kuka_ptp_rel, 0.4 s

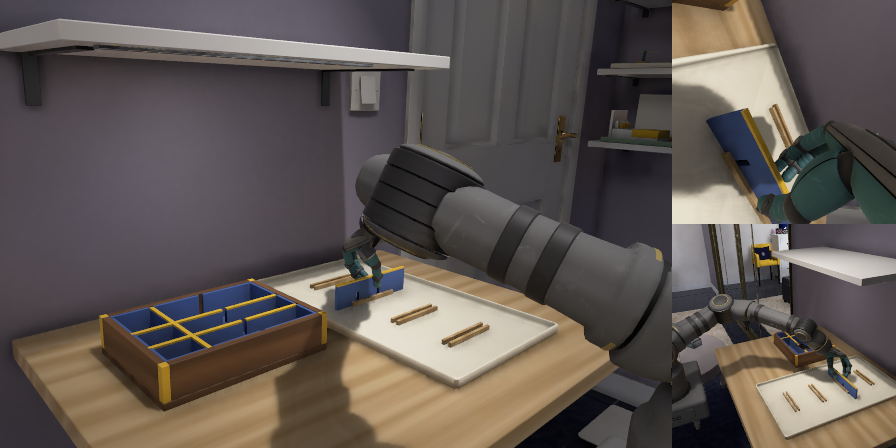R joints 155 -70 106 79 91 42 -70, 630 -201 45, 1 -39 -92, 100 1 0, 24, tips 12 21 105, 17 58 105, 3 58 106. Torso joints 445. Base. Camera -8 457 360, 72 -65 -23, -67 -74 3

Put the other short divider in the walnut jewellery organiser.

PTP_REL {A1 0.02, A2 -0.05, A3 0.13, A4 0.05, A5 0.13, A6 -0.14, A7 -0.14}
GRIP(17.2)
SET_thumb({thumb_x 0.9, thumb_y 7.9, thumb_z 0.9})
SET_index({index_x 0.0, index_y -4.9, index_z 0.0})
SET_middle({middle_x 0.0, middle_y -5.6, middle_z 0.5})
